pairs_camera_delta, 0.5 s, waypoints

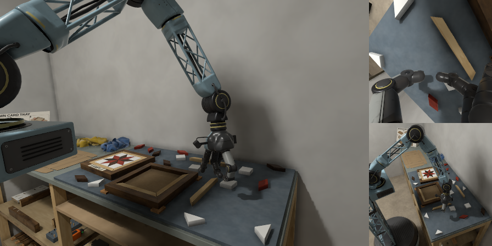R 141 201 754, 10 100 1, -29 2 96, 23, tips 0 -25 158, 30 125 157, 0 22 160, -30 124 157. Base. Camera 420, -4 -98 -17

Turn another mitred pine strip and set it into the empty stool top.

position x=-27 y=-1 z=+17 rotation rx=+8.1 ry=+55.5 rz=+8.7 grip=+1 thumb thumb_x=+0 thumb_y=-1 thumb_z=+0 index index_x=+0 index_y=+0 index_z=+0 middle middle_x=+0 middle_y=+0 middle_z=+0 ring ring_x=+0 ring_y=+0 ring_z=+0 | base forward=+0 left=+0 turn_left=+0.0
